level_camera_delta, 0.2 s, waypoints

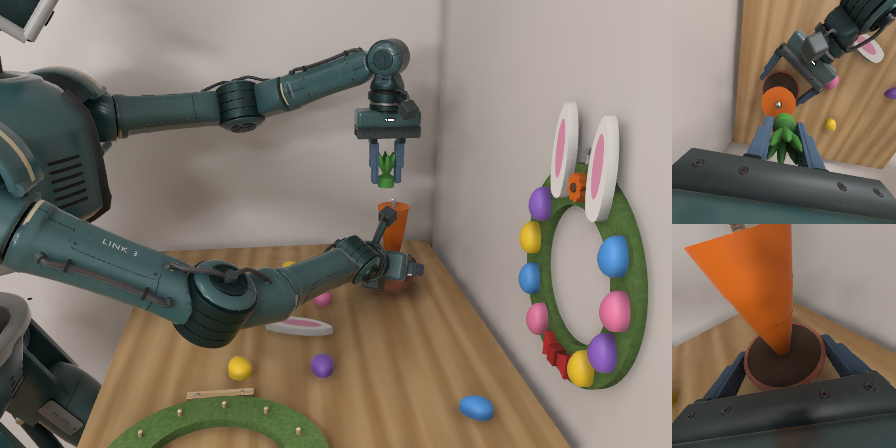R 104 475 1107, 35 41 84, 92 0 -39, 98. L 90 305 1122, 0 100 0, -99 0 -11, 30. Base. Camera 1317, 0 33 94, 100 0 0

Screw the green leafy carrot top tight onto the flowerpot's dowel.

R486500496500499499495 L499499500500500500496 B500501500
